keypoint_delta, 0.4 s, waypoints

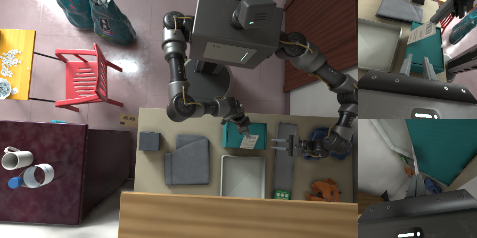R 374 1063 -8, 53 58 -62, 5 71 71, 0. L 522 1077 -59, -81 58 7, 9 0 100, 28. Base. Camera 1235, 0 100 7, 100 0 0

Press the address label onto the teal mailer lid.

R499535529502503505502497499 L475510505 B500500499
